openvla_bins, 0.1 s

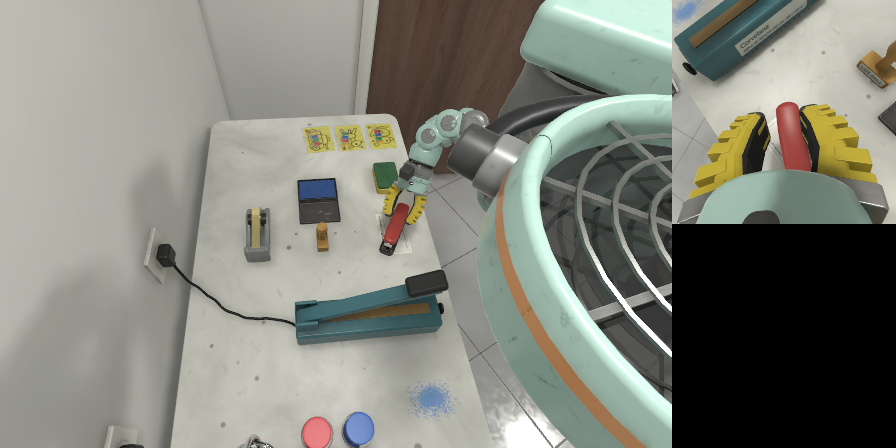R 149 -22 842, -32 91 26, -89 -38 23, 31. Camera 797, 3 -56 -83

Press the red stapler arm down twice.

130 120 125 127 129 128 208
